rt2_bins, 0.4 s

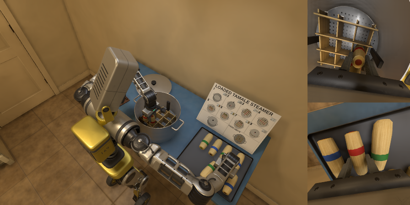R 324 -560 32, 0 0 -100, -2 100 0, 41. L 298 -50 145, 3 -2 -100, -100 -1 -3, 35. Base. Camera -181 -513 1109, 47 43 -77, 66 -75 -2

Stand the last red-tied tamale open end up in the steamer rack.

0 128 128 128 128 128 128 169 128 128 126 128 127 128 150 128 128 128
